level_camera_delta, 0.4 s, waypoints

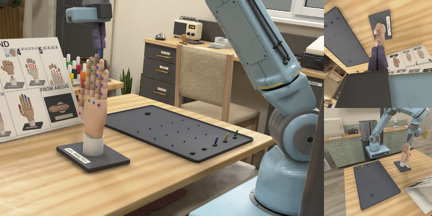R -140 155 1094, 16 98 -13, -77 4 -64, 1. Base. Camera 466, 3 27 96, 100 -10 0

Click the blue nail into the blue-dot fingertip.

R500506500500499500499 B500500500
